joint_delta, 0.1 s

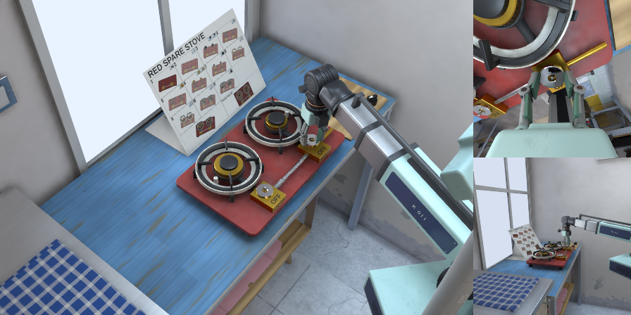R joints -25 99 77 77 0 -99 11, 600 252 98, 0 0 -100, 23 -97 0, 45. Torso joints 536. Base. Camera -433 630 1241, 65 -9 -75, -14 -99 0

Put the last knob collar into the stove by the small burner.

R500489499499500512500490 B500500500
